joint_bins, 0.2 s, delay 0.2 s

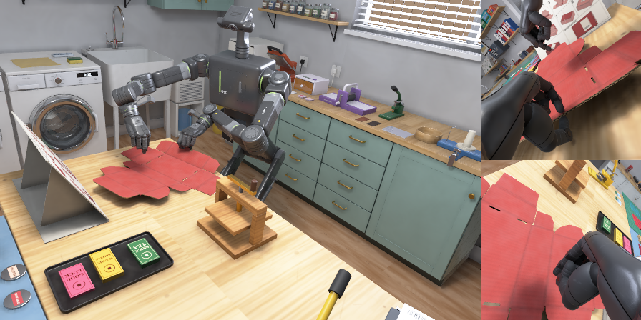R joints 82 21 -68 61 94 -69 -39, 614 -53 885, -1 1 -100, 29 96 1, 0, tips 21 44 80, 17 48 124, 6 44 75, -10 40 66, -22 39 60. L joints 65 13 -98 123 -4 -109 96, 400 -33 816, 41 -1 -91, -91 3 -41, 3, tips 17 -28 109, 20 -48 105, 6 -45 63, -10 -43 56, -22 -42 50. Torso joints 231. Base. Camera 1498 888 1522, -77 -44 -46, -53 84 10

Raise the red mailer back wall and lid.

131 129 126 127 117 133 155 0 128 128 128 128 128 128 128 128 128 128 128 128 128 128 128 130 125 134 135 132 119 124 88 127 136 133 127 120 128 128 128 130 128 129 130 128 128 130 128 128 128 128
